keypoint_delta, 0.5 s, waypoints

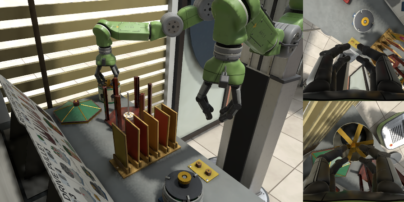R -212 503 1071, 0 100 0, 100 0 -5, 27, tips 18 -22 147, 18 21 146, -18 21 146, -18 -22 147. L 172 325 513, 0 100 0, -95 0 30, 15, tips 18 16 147, 18 -15 146, -18 -15 147, -18 15 147. Base. Camera 610, 1 50 87, 100 -1 0

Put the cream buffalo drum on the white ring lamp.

R500501500513500500487500501t500506500i500495500m500495500r500505500 L501500501496500500505500497t500500500i500499500m500499500r500501500 B500500500
